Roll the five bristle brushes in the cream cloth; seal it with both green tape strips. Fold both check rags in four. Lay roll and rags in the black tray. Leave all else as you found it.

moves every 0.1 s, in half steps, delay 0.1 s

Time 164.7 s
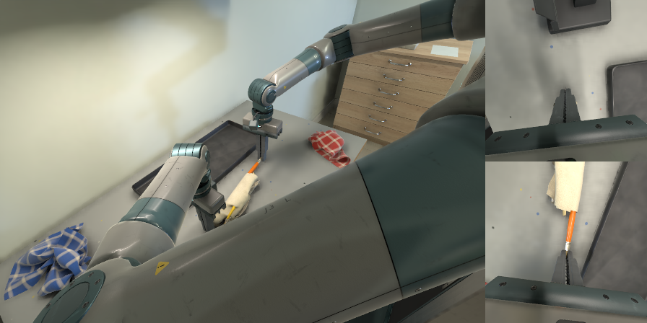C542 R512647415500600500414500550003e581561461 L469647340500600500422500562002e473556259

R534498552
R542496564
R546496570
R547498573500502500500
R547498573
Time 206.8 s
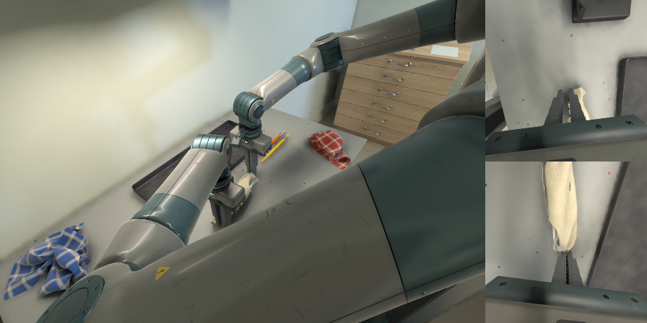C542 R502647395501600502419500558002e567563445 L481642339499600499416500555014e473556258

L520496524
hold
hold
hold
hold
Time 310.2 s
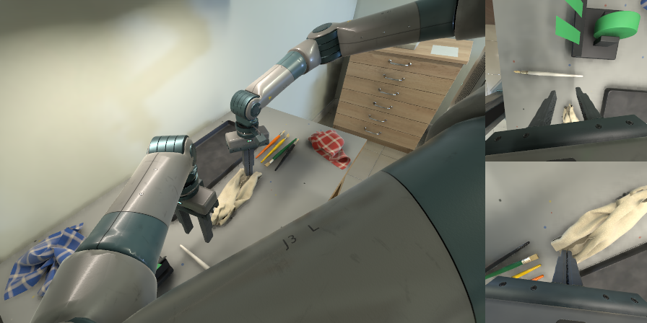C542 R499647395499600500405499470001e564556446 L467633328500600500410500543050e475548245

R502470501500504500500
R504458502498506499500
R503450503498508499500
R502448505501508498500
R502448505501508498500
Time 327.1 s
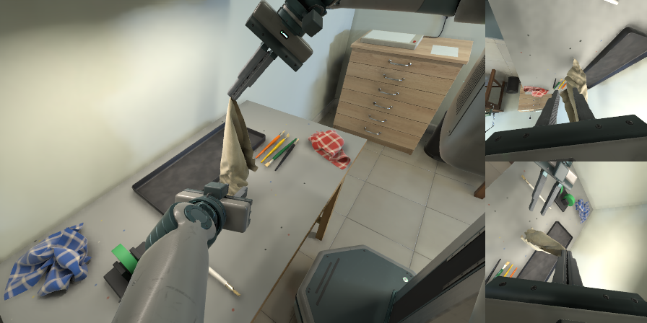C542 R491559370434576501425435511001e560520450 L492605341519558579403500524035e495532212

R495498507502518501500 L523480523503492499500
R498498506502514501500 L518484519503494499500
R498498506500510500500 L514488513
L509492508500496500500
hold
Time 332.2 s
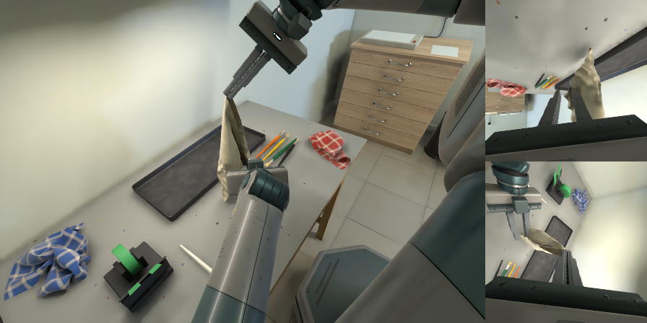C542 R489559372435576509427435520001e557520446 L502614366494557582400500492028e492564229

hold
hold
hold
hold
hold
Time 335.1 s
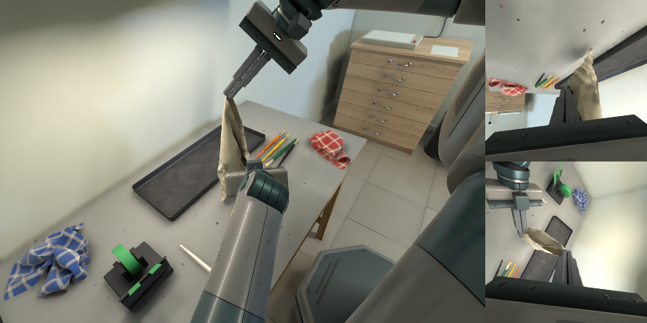C542 R489559372435576509427435520001e557520446 L501612364494557582400500492002e492562227

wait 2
R504498500499502502500
R504498500496504500500 L501496498499500502500
R506498501493508497500 L500494496497502501500
R510500502487516494500 L499490491496504500500
R513500501482524492500 L499488487496506500500
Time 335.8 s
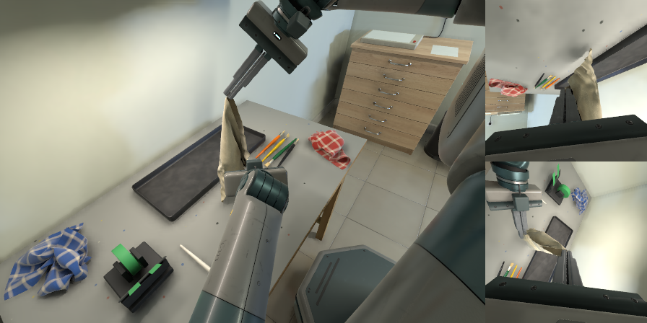C542 R490559372436576509427436524001e557520446 L501612364494558581400500493002e492561227

R514502502478528491500 L499484482493508501500
R514502502477532488500 L498484480493508501500
R516504503477532488500 L498482480491510501500
R517504501477532488500e498496499 L497484481491510501500
R517502501476532490500e502482505 L497482481491510501500
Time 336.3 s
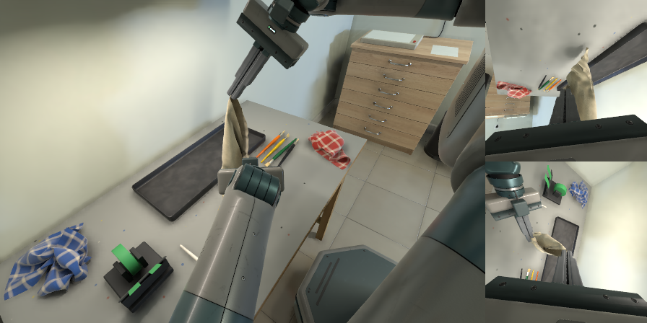C542 R492560372445583509430448549001e556524444 L500609360498562578400499498002e490554225

R519502502476532490500 L497484481493510501500
R519502502476532490500 L497482481493510501500
R518504503474534489500e504496506 L495482481491510501500
R516504503476534490500e506484511 L495480482491510501500
R516502503476534490500e506486511 L495482481491510501500
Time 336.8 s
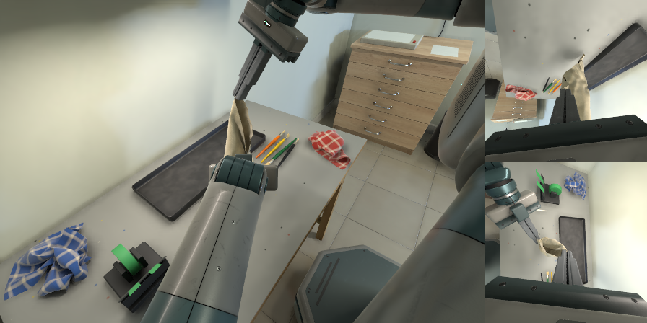C542 R495561372454589506441465573001e556522445 L498606356504567574400499506002e488546223

R519504502476532490500 L497482481491510501500
R519504502476532490500 L497482481491510501500
R519504502478534491500 L495480482493510501500
R518504503478534491500 L495480481493508501500
R521506502479534489500e510504513 L495478481493508501500
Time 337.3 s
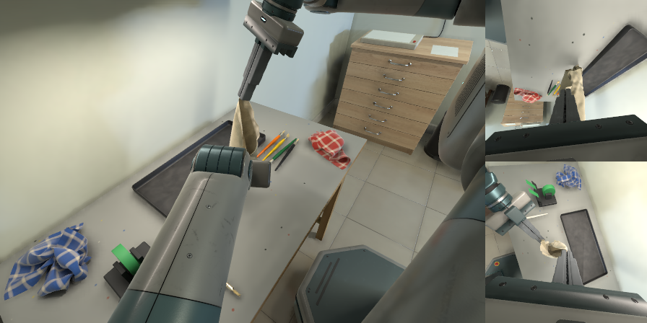C542 R499562373462592501460483590001e557522447 L497602352509571570401499513002e488540221

R521506502478534491500e512488514 L495476481491510501500
R521506502480536491500e513490516 L495476481491510501500
R520508504480536491500 L493476480491510501500
R520508504481536489500 L493476480490510502500
R521508502482536490500 L493474482490510502500
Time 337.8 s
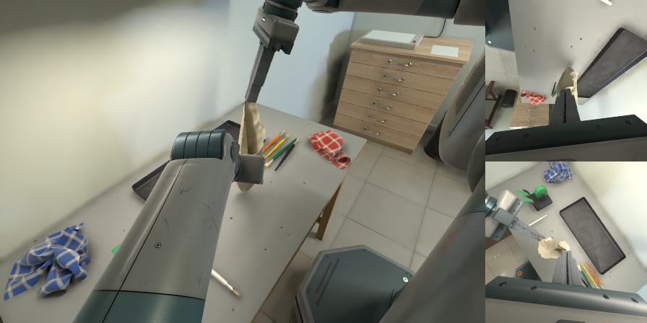C542 R502564374469595495485500599001e560523450 L495597347513575564402500520002e488535220

R523508503482538490500 L493474482491510501500
R523508503484538491500 L493474482491510501500
R523508503484538491500 L493472482491510501500
R523508503484538491500 L495472482490510502500
R523508503486538492500 L494472484491510501500
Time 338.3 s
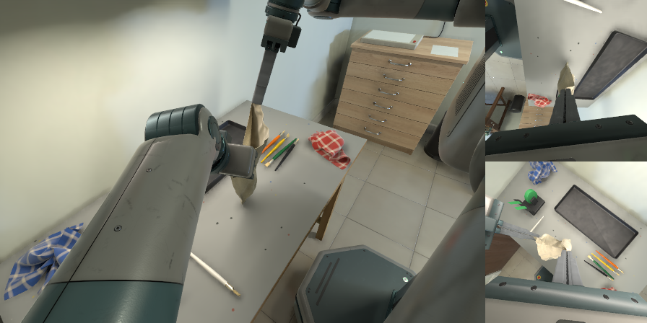C542 R506566374474596491514513598001e561527452 L493592343517580558404501527002e488532219

R522508505486538492500 L494472484491510501500
R523506503486538492500 L493472486491510501500
R523506503487538490500 L494472484491510501500
R523506503487538490500 L495472487491510501500
R521506502487538490500 L493472486492508503500
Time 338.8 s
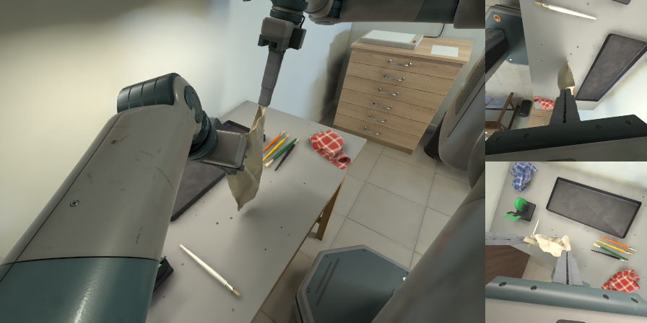C542 R510568375477597488542521588001e563531454 L491586339520583551406502534002e487531220

R520506504487538490500e510498511 L494472489492508503500
R520504504489540491500e513482516 L495472487491508501500
R520504504489540491500e515482520 L495472487491510501500
R521504502489540491500 L495472487491508501500
R521504502487538490500 L494472489491508501500
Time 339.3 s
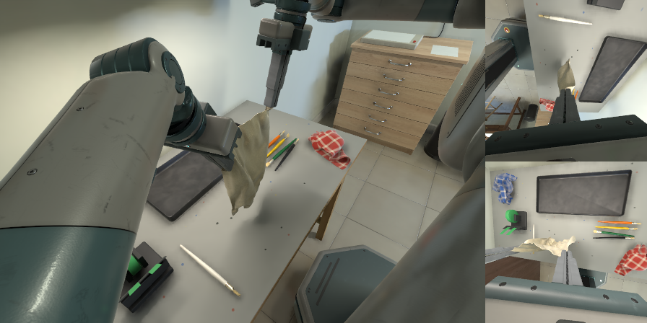C542 R514570376481597486568524570001e566530456 L489581336523587545408504539002e485530222

R522504501487538490500 L496472489491508501500
R521504502487538490500 L496472489491508501500
R520504504489538491500 L496472489493508501500
R520504504489538491500 L494474489493508501500
R519502502489536491500 L496476489493508501500
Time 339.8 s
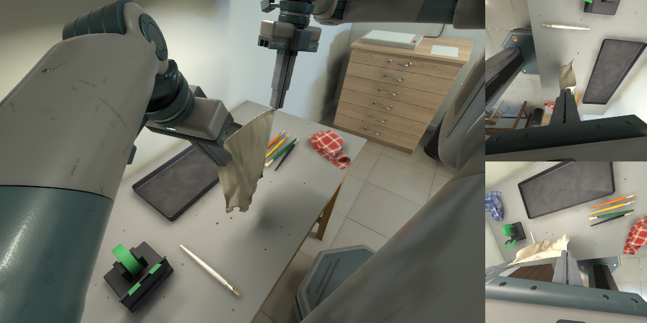C542 R518571377483597482586523545001e569533459 L487575334525589538411506544002e483529225

R517502501491528492500 L497480492493506501500
R513502501493520495500 L498486495495504502500
hold
hold
R506498502
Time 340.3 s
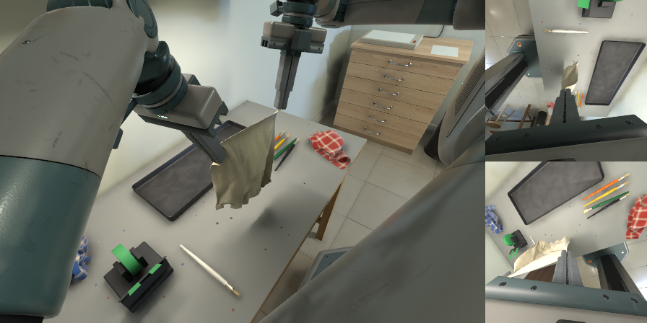C542 R520572377484596479594522528001e570535460 L486572333525591534412507547002e481528228

hold
hold
hold
hold
hold
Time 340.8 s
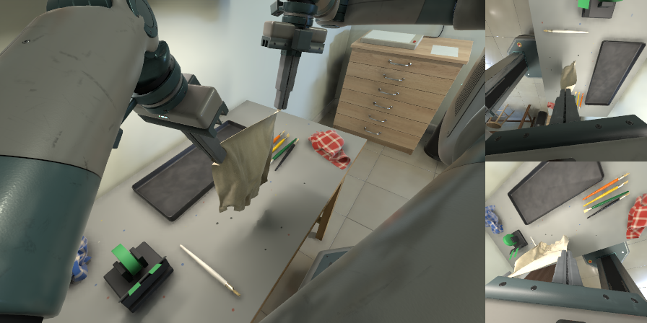C542 R520572377484596479594522528001e571535460 L486572333525591534412507547002e481528228

hold
hold
hold
hold
hold
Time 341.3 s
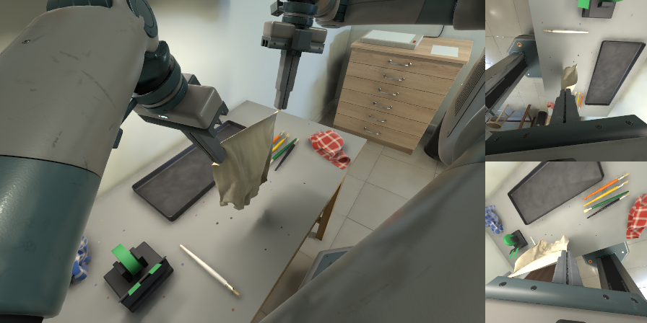C542 R520572377484596479594522528001e571535460 L486572333525591534412507547002e481528228

hold
hold
hold
hold
hold
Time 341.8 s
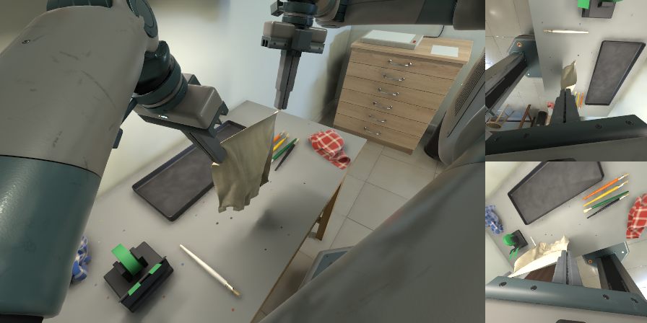C542 R520572377484596479594522528001e571535460 L486572333525591534412507547002e481528228

hold
hold
hold
hold
hold
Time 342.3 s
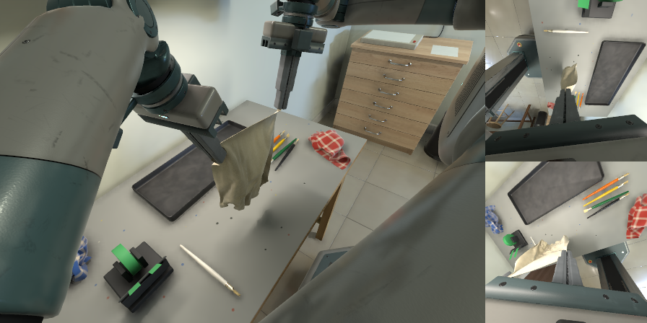C542 R520572377484596479594522528001e571535460 L486572333525591534412507547002e481528228

hold
hold
hold
hold
hold
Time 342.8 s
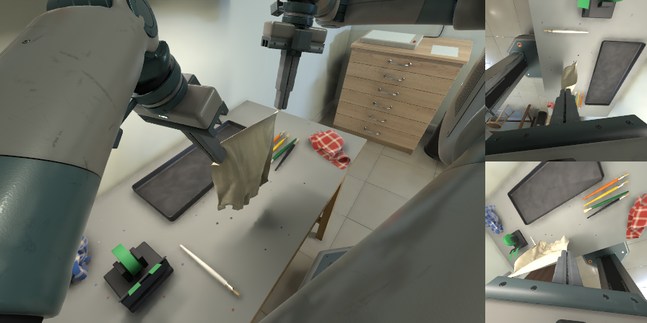C542 R520572377484596479594522528001e571535460 L486572333525591534412507547002e481528228

hold
hold
hold
hold
hold
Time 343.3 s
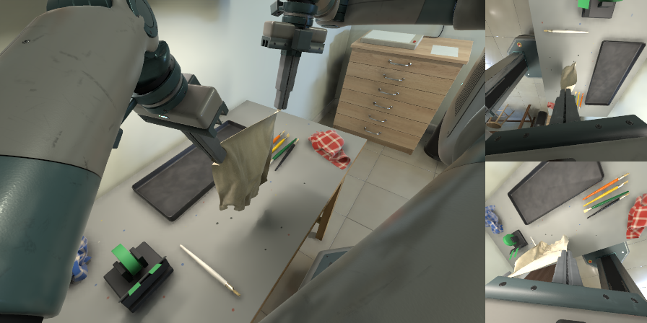C542 R520572377484596479594522528001e571535460 L486572333525591534412507547002e481528228

hold
hold
hold
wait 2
R512500498499500497500 L509498493499502497500
R522500490498500495500 L520498485497504497500
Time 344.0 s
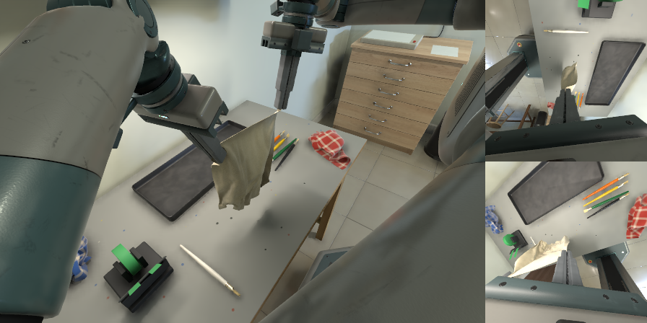C542 R520572377484596479594522528001e571535460 L486572333525591534412507547002e481528228

R538500477494500489500 L536500472492506492500
R553502464493500486500 L550500460491508490500e510490482
R563504455490500483500 L560502452488510486500
R567506450488500482500 L566504448489510484500
R570506449486500481500 L569506447487512484500
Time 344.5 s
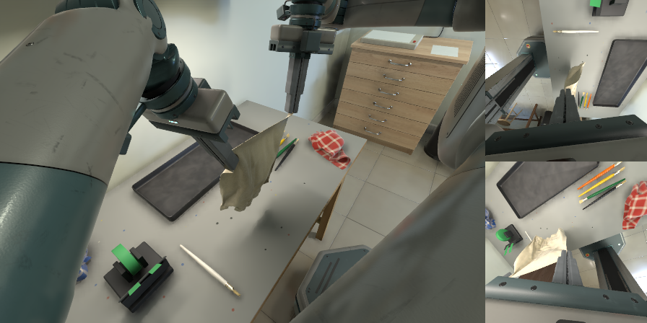C542 R528573371491596474595516526001e570537459 L494572327532590528415514551002e483527225

R570510449487500479500 L569510447487512484500
R570514449487498479500 L568514449487512484500
R567518450488498482500 L566518448489512484500
R563530455488496482500 L562528453488510486500
R556540461489496484500 L555538458490508487500
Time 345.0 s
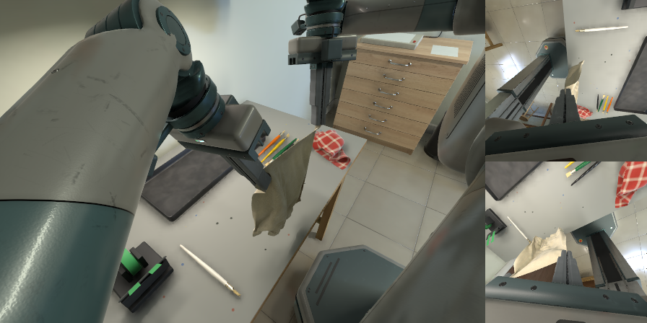C542 R542575360504594465597505525001e569543456 L508575316544588518422528556002e486527221

R539554475492496488500 L536552472491506490500
R517560490494498493500 L516560489494504493500
R490556513498498495500 L489556510495502496500
R468546530 L466546529
R453534543 L450534540
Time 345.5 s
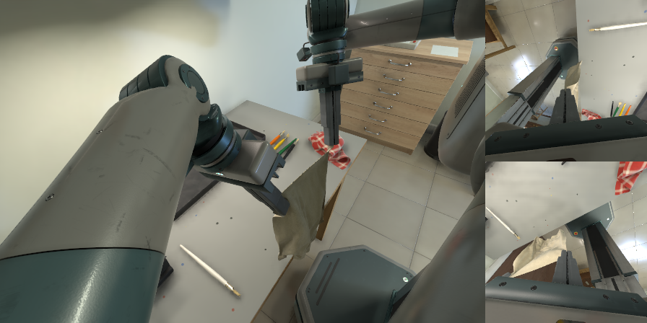C542 R548586355512591460597499526001e571554455 L514586312551585511427536558002e487529220

R447526547 L446524544
R446522549 L445520546e470520548
R446522549 L445520546
R446524549 L444522543
R446528549 L446526544499500502500
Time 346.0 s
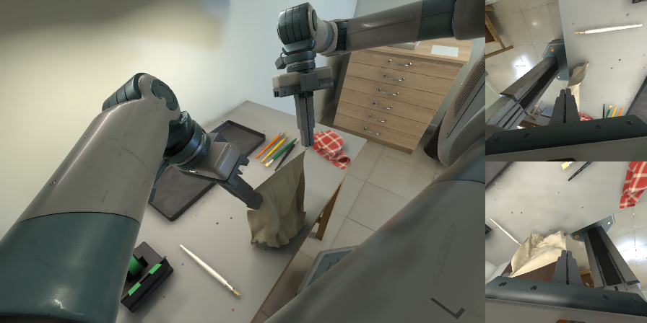C542 R536592364513591460596498526001e575556457 L502592321552585510427537558002e481535230

R447530547 L447530542498500504500
R448534545 L447534542
R450538546503500499500 L449536541498500504500
R452542545 L450538540497500503500
R453544543504498500500 L453540539496500505500
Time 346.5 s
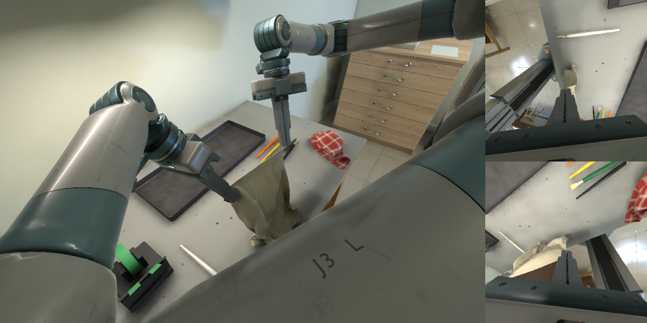C542 R524599374513591460597498526001e576557457 L490599330551585510427537557002e476540241

R454546541504498500500 L454544537496500505500
R457548540 L456546537496500505500e484522558
R457550538503500497500 L456548536496500505500e485518555
R459552539503500497500 L458548536494500504500
R460552537503498497500 L459550535494500504500
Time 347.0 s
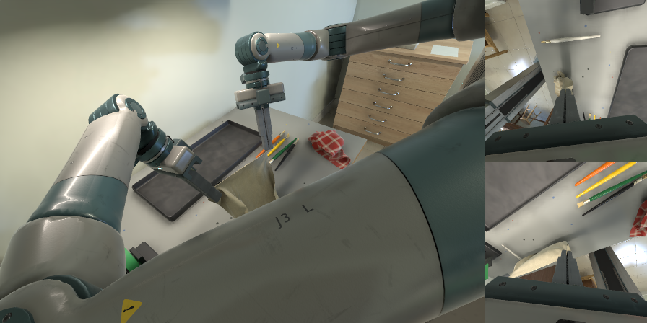C542 R513609382515591461596496526001e574559455 L479609338550587507427538556002e472546253

R460554537503498497500 L460552533494502504500
R461556535503498497500 L462554532493502506500
R463556534504500495500 L463554530491502505500
R466558533504498495500 L465556531491500505500
R467560531502498494500 L466556529492500503500
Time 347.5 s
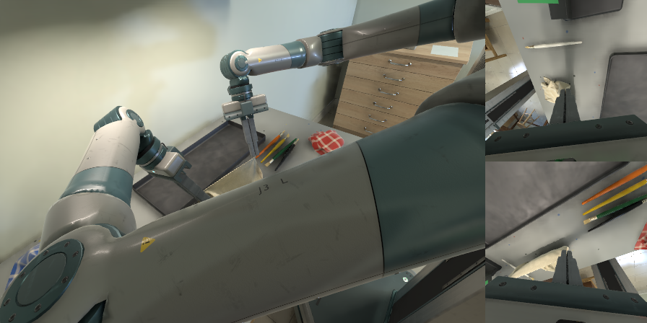C542 R504621389518591462596492527001e570561450 L470621345548588502426539555002e470551266

R468562530502498494500 L467558527492502503500
R471562527501498494500 L470560524491502501500
R474564526501498494500 L473562523490502502500
R477566523502498494500 L476564520490502502500
R481564520504500495500 L481562518489502504500
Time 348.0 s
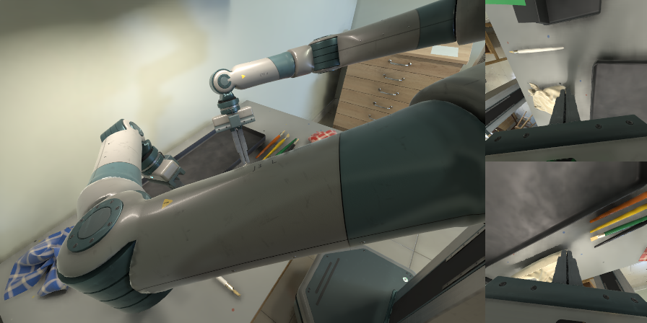C542 R496635395524590463595486528001e563563440 L462635351548588495427543553002e469557280

R487550514 L488550512491500505500
R494536508503500497500 L492534508493500506500
R500518504 L497516503
hold
hold
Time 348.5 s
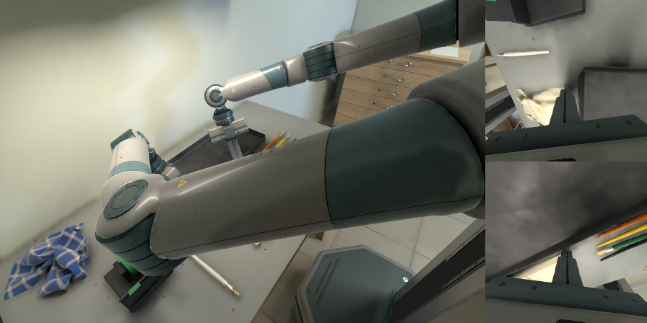C542 R493645398527589464595483527001e558565431 L459645353546588490426544551002e471561290

hold
R504498502502500501500
hold
R504498502502500501514 L503496499500500500515
R504498502500500500508 L503496499500500500508
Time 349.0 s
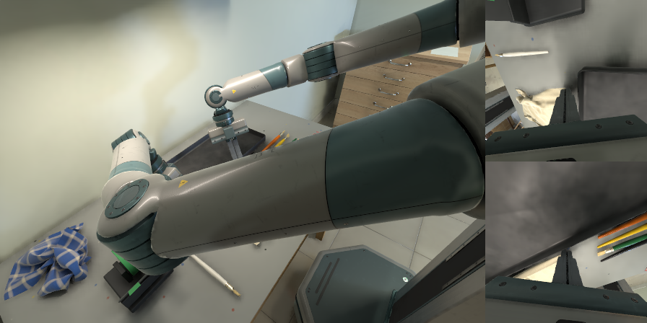C542 R493645398526590465595483527001e558565431 L459645353546588490426544551002e471561290

hold
hold
hold
hold
R503496499500500500497
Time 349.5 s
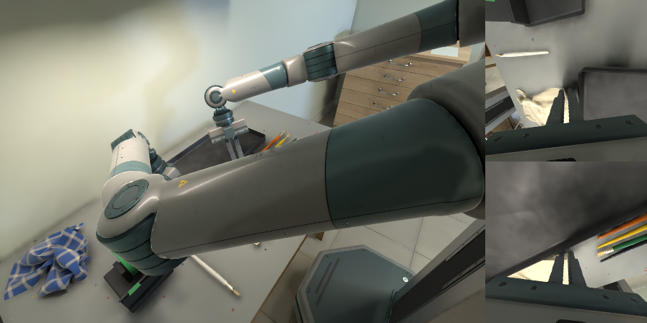C542 R493645398527590465595483527009e558565431 L459645353546588490426544551010e471561290

hold
R503498499500500500507
R504498500
hold
hold
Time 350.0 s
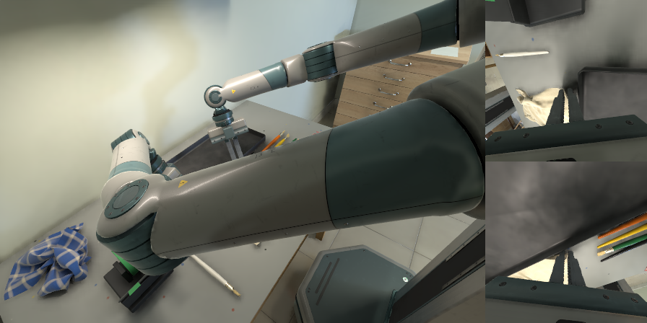C542 R493645398527590465595483527008e558565431 L459645353546588490426544551010e471561290

R504494502499500502510 L502494501499500502511
R501478507 L494478499e495484507
R500462515 L486460498
R501454518 L484452497
R502460516 L488460497
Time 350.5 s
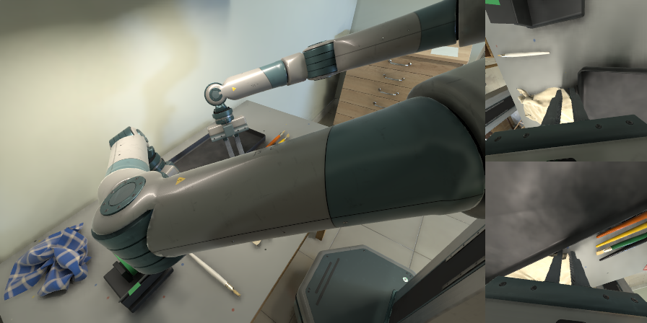C542 R493643399526590465595483527018e558564432 L458642353545589490426544551021e470559290

R502472510 L494474499
R502486505500500500505 L498488499500500500505
hold
R503498499500500500497 L503498499500500500497
hold
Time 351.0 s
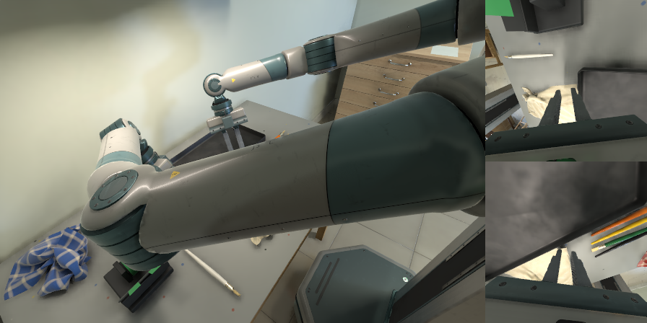C542 R492638401526590465595483527023e559561435 L456638353545589490426544551026e469556289

hold
hold
hold
R509492495504500502500 L508492497503502503500
R517486490507500505505 L516486489505506509500
R530476480514502513500 L527476477510512517500
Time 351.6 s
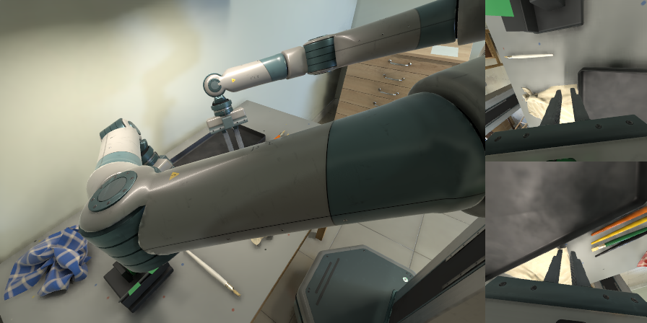C542 R492637401526590466595483527020e559561435 L456637353544589490426543552023e469556289

R541470470519502517503 L540470467512520523500
R553466458521504518500 L552466461514526528500
R558466451521504518500e538504543 L559466458516530529505
R564470447522506516500 L565470456515534526500
R566476443520506515500 L569474456515536522500
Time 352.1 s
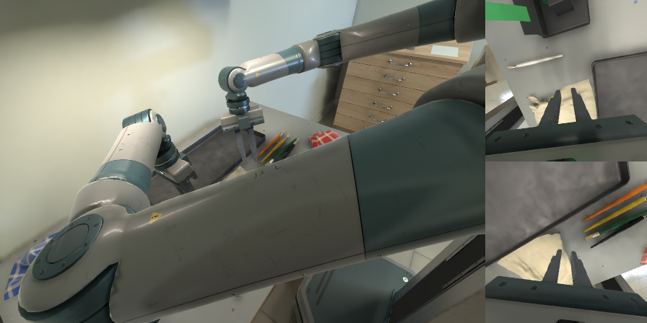C542 R502631393513597479597492523023e567561447 L465631345525597493430523567028e469552271

R567482440517506512500 L572482455512538518500
R567488440516506509505 L574486454511540516500e511484439
R569494436515506506500 L576492454509542515500
R572498435513506506497 L578496455508542512500
R572502429511506505500 L583504453506544511503
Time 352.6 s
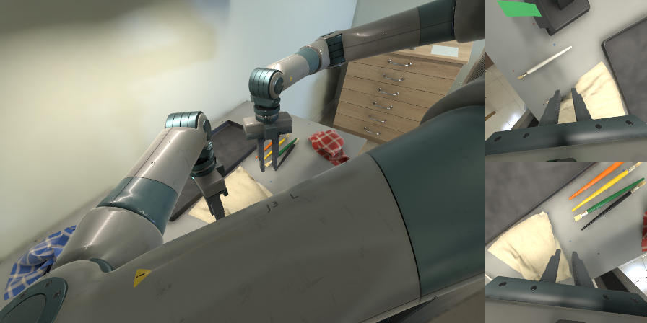C542 R516628380503600492598498518028e571563450 L481628336509600497451507587028e472548255

R575508428512506503500 L585510454507544509500
R573516422510504502500 L585518454505542509496
R572522424508504501500 L582524457506540507500
R557524438506502502500 L566526468502530505500
R541520456 L549524478501520503500
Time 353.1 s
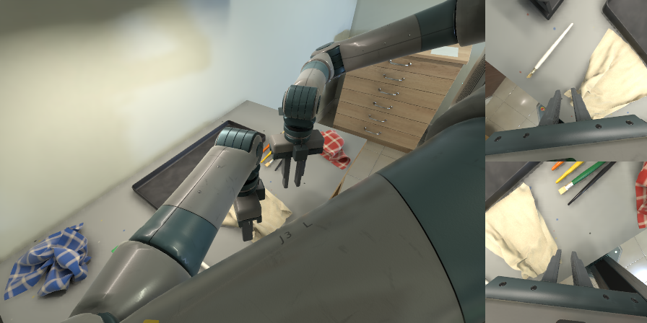C542 R532631364500600499599500514025e568569442 L498632326500600500480500598027e475550247

R523512477502500501504 L526514490500510500500
L512506497
R504500495498500499497
hold
hold
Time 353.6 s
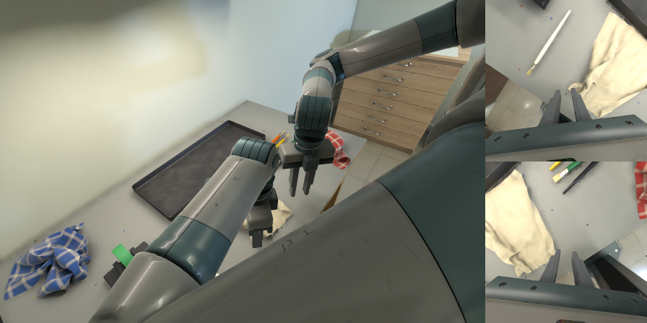C542 R536634360500600500599500513026e568573438 L503634324500600500487500599027e477552245

R504498502500500500500
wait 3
L503504503
L503512508500500500504
L503528512
L504542517499500502497
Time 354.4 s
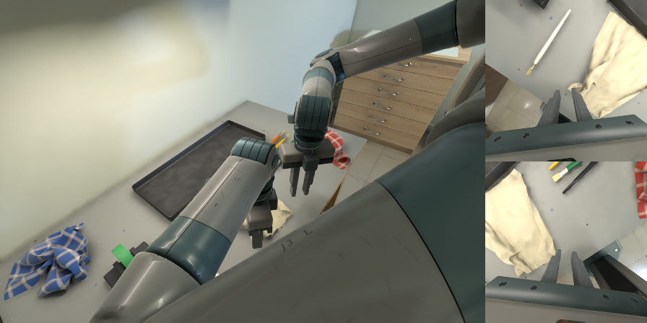C542 R536634360500600500599500513026e568573439 L503635325500600500487500599031e477553246

L504552517
L503552514
L502542510
L501530503
L502514501
